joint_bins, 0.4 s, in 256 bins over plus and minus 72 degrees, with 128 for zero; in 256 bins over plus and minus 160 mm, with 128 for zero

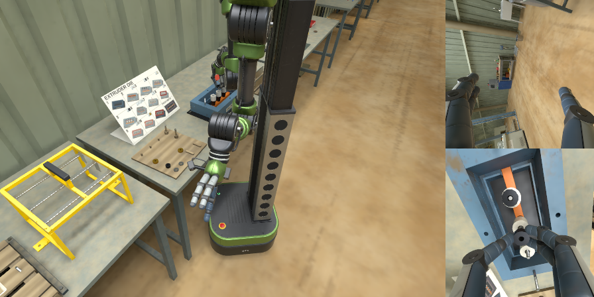R joints 90 -35 126 28 -62 131, 127 -431 989, -1 0 -100, -67 74 1, 15, tips 0 -16 145, 12 17 146, -12 16 146. L joints 68 -5 135 0 -100 0, 260 664 1246, 36 87 -34, -13 -32 -94, 126, tips 0 75 145, 12 -74 147, -12 -74 147. Torso joints 833. Base. Camera 252 1067 1846, -8 -73 -68, -100 10 1

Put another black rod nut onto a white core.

127 128 125 127 131 128 0 128 128 128 128 128 128 128 128 128 128 128 128 128 128 128 255 128 128 128 128 128 128 128 128 128 128 128 128 128
